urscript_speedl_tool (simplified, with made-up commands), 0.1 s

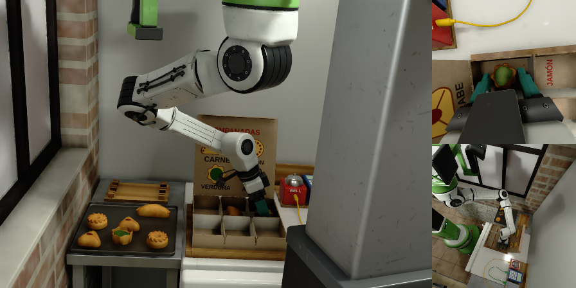R 186 650 1300, 40 91 6, 13 0 -99, 61. Base. Camera 696, 2 33 94, 100 -7 0

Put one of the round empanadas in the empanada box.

speedl(in_tool([0.062, 0.004, -0.183, 0.04, 0.01, -0.08]), a=5)
rq_move(90)
set_base([0.000, 0.000, 0.00])
